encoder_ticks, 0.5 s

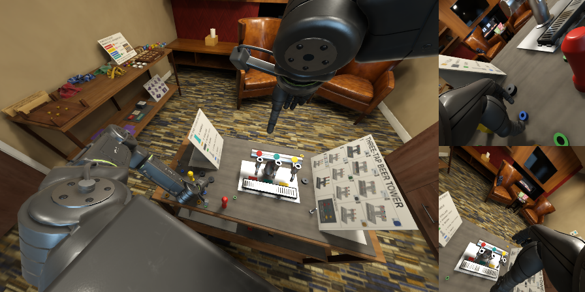R joints 149 9 -111 110 106 -67 94, 407 57 569, 0 0 -100, 100 0 0, 81, tips 13 -10 103, 18 89 104, 3 90 105, -11 90 102, -24 88 86. L joints 52 57 -121 110 -12 -57 119, 350 259 48, 0 0 -100, -99 -12 0, 22, tips 13 -15 104, 13 -64 105, 5 -36 62, -8 -34 56, -18 -33 50. Torso joints 928. Base. Camera 120 40 774, 56 32 -77, 49 -87 0
3746,2147,782,3301,3255,1287,3117,81,13,-10,103,18,89,104,3,90,105,-11,90,102,-24,88,86,2641,2692,673,3300,1916,1395,3404,22,13,-15,104,13,-64,105,5,-36,62,-8,-34,56,-18,-33,50,928,0,0,2048

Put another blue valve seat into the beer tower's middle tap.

3746,2146,782,3302,3254,1288,3119,81,13,-10,103,18,89,104,3,90,105,-11,90,102,-24,88,86,2617,2650,662,3232,1891,1412,3448,23,13,-15,104,13,-64,105,5,-36,62,-8,-34,56,-18,-33,50,929,0,0,2048
